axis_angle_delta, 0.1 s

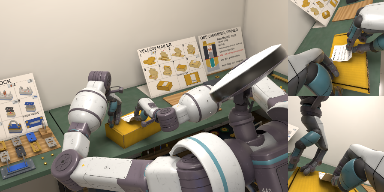R 784 51 995, 66 13 -74, 75 -18 64, 0, tips 22 49 153, 25 64 155, 9 56 79. L 814 165 980, -19 19 -96, -69 67 27, 30, tips 21 -33 153, 30 -83 155, 6 -83 155. Base. Camera -561 690 1849, 80 -40 -45, -47 -88 -5

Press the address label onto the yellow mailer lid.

right position: 0.1 0.0 -0.4; rotation: -0.46 0.86 -0.24 0.1; gripper: 0.0; thumb: 0.7 1.4 -0.5; index: 0.2 -1.2 -0.5; middle: 0.0 0.0 0.0
left position: 0.1 0.0 -0.6; rotation: 0.80 0.58 -0.15 0.6; gripper: 3.5; thumb: 0.0 0.0 0.0; index: 0.1 -1.0 0.2; middle: 0.0 0.0 0.0
base: 0.0 0.0 0.0
